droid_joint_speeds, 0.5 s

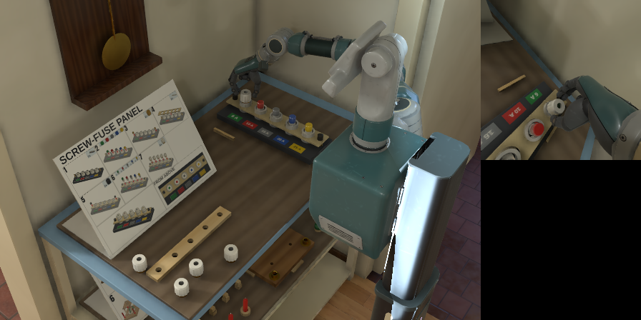R joints 74 60 -81 69 91 -46 -11, 654 -375 104, -1 1 -100, 95 30 -1, 41, tips 15 18 124, 23 75 126, 6 75 126, -10 40 66, -21 39 59. Torso joints 679. Base. Camera -354 931 1309, 46 -58 -67, -79 -62 0

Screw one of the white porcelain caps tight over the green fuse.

[0.00, -0.46, 0.33, -1.02, 0.60, -0.92, -1.95, 0.85, 0.001, 0.020, 0.000, 0.001, -0.017, 0.000, 0.000, -0.018, 0.000, 0.000, 0.000, 0.000, 0.000, 0.000, 0.000, 0.000, 0.000, 0.000, 0.000]
